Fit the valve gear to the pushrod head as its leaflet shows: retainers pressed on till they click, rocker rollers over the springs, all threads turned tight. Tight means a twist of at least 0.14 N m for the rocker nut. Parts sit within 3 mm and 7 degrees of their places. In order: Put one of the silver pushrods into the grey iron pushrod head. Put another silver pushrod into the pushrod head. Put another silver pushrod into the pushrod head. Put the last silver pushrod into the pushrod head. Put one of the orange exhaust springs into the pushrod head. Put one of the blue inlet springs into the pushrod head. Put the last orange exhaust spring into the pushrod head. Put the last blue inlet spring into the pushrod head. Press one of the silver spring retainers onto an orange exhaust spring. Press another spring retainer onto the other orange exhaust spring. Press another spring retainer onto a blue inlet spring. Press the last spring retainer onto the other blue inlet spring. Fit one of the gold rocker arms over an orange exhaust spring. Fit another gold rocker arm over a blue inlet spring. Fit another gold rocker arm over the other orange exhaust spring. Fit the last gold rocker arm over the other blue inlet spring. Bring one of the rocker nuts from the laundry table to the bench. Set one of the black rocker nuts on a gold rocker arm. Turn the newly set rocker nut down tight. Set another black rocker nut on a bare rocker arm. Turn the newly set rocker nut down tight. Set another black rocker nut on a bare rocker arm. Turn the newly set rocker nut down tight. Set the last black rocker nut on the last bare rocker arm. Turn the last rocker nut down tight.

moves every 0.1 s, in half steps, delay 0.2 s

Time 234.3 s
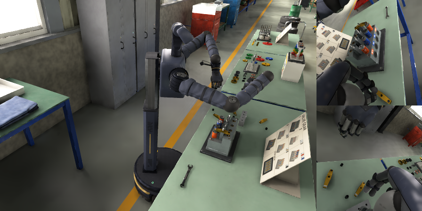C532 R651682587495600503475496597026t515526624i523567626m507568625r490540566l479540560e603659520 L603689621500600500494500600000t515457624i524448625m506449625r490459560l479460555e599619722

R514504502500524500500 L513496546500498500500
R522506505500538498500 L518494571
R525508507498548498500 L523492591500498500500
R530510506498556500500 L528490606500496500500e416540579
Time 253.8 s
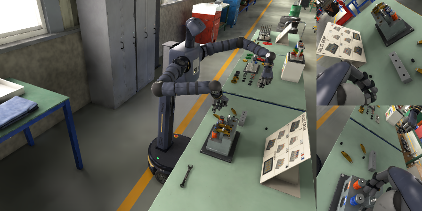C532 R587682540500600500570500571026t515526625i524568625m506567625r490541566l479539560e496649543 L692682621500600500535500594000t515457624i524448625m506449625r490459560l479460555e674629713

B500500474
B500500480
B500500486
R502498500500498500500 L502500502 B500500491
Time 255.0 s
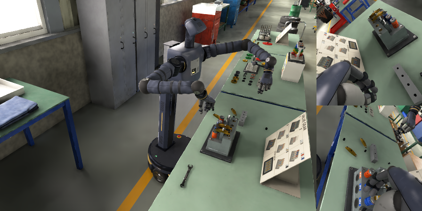C532 R571682537500600500578500563026t515526625i524568625m506567625r490541566l479539560e484649549 L684684607500600500538500593000t515458624i524447625m506449625r490459561l479460555e677628704

L469536524500446500500r500500502
L471534523500450500500i499497500m500497500
R498500500 L473530521500456500500r500501501e475440487
L475530521500458500500r500501501e485466488
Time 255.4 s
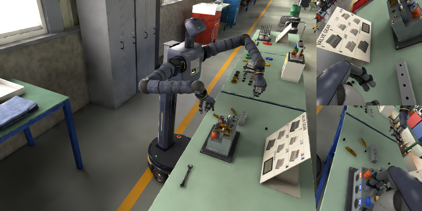C532 R571682537500600500578500563026t515526625i524568625m506567625r490541566l479539560e484649549 L678692612500600500500500600026t515474624i524433626m506432625r490459564l478461559e674619712

R500500500 L473532521502454500500e506510503
L473538525502446500500e523552511
L473540527498440500500r500500501e527572507
L471542527498438500500e522564487
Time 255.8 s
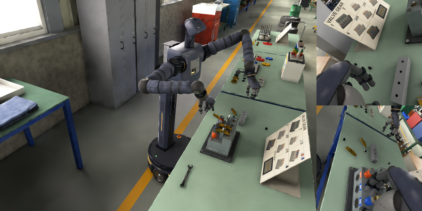C532 R571682537500600500578500563026t515526625i524568625m506567625r490541566l479539560e484649549 L671699617500600501467499594028t515475624i524432626m506432625r490459565l478461559e672612710

L466544528500436498500
L464544528500434498500
L464546528500434500500
L464548530500434500500e501534426
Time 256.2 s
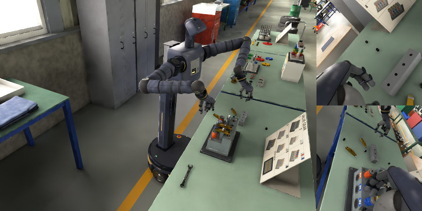C532 R571682537500600500578500563026t515526625i524568625m506567625r490541566l479539560e484649549 L665709624500600500427500569028t515475624i524432626m506432625r490460566l478461559e677626708

L466546530502436500500e497534425
L469544526502444500500e494540433
L473542521502454500500e494540447
L484542514502470500500
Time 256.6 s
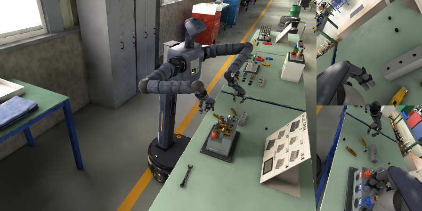C532 R571682537500600500578500563026t515526625i524568625m506567625r490541566l479539560e484649549 L656720631500600499402500520028t515475624i524432626m506432625r490460566l478461559e677636690

L493538507502486500500
L498522504500494500500
hold
hold
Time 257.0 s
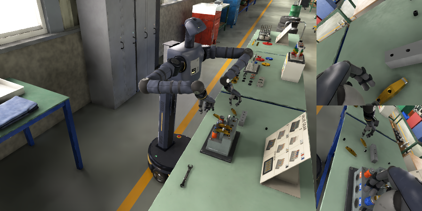C532 R571682537500600500578500563026t515526625i524568625m506567625r490541566l479539560e484649549 L653727633500600500400500502028t515475624i524432626m506432625r490460566l478461559e676642685

L498512500
L498526498
L500530498
L500528498
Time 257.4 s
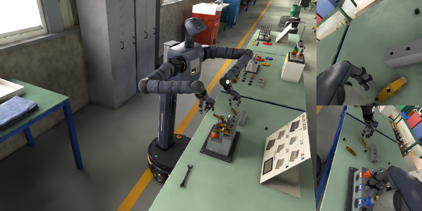C532 R571682537500600500578500563026t515526625i524568625m506567625r490541566l479539560e484649549 L653729633500600500400500500028t515475624i524432626m506432625r490460566l478461559e676644684

L500524500
L500522502
L500514502e502516504
L500504500502500502500
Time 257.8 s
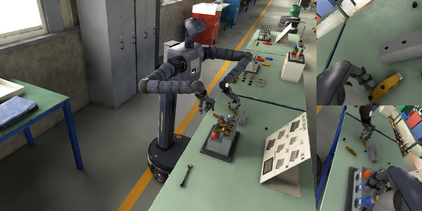C532 R571682537500600500578500563026t515526625i524568625m506567625r490541566l479539560e484649549 L653736633500600500400500501028t515475624i524432626m506432625r490460566l478461559e676648683

hold
hold
Lt500496500i500505500m500504500
Lt500495500m500505500
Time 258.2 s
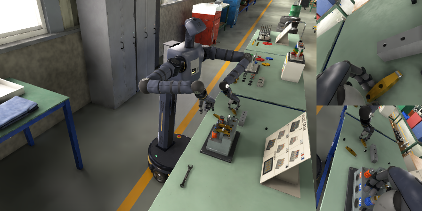C532 R571682537500600500578500563026t515526625i524568625m506567625r490541566l479539560e484649549 L653737633499600501400499501028t515475624i524432626m506432625r490460566l478461559e676650683

Li500506500m500505500
Lt500496500i500506500m500505500
Lt499496500i500506500m500505500
Lt499501500i500501500m500505500
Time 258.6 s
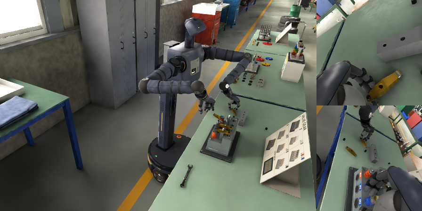C532 R571682537500600500578500563026t515526625i524568625m506567625r490541566l479539560e484649549 L653737633499600501400499501019t516471624i524437626m506436625r490460566l478461559e676650683

Lm500505500
Lm500506500
Lt501493499i499505499m500501499
Lt501486497i499508498m500502498r500500498l501500498
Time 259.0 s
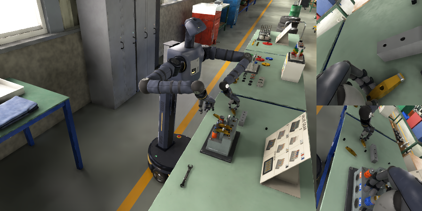C532 R571682537500600500578500563026t515526625i524568625m506567625r490541566l479539560e484649549 L653737633499600501400499501016t515471625i524439626m506442626r490460566l478461559e676650683

Lt502479494i499510497m499505496r500500497
Lm499507496l501499497
L500496500i498511496m499509496r500500497
L498480496500504500500r500500497l501500498
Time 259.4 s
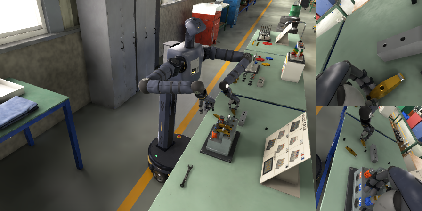C532 R571682537500600500578500563026t515526625i524568625m506567625r490541566l479539560e484649549 L653737633499600501400499501012t514469624i524440626m506442625r490460565l479461558e676650683

L495462487500510500500l500500498
L488456466500524500500r500500497l500500498
L481454443498542500500
L473452426498554500500r500499497l500499498e489452475
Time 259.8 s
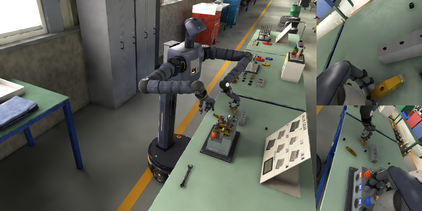C532 R571682537500600500578500563026t515526625i524568625m506567625r490541566l479539560e484649549 L653733632499600501400499504012t514468624i524441626m506442625r490460561l479460555e676647684

L470450418500560500500
L470448414500564500500
L470448414500564500500m500508497r500499498l500499498
L470448414498562500500e488460486
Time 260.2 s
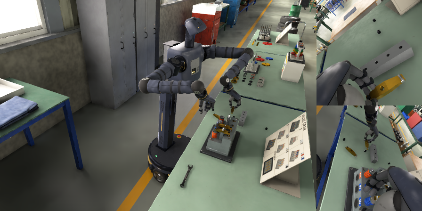C532 R571682537500600500578500563026t515526625i524568625m506567625r490541566l479539560e484648549 L647722616500600501409500541012t514469624i524441626m506442625r490459558l478459553e674638679

L470448414498564502500e484462484
L470446414498564502500t503482494r500499499e484466484
L470446412498564502500
L472448414500564502500
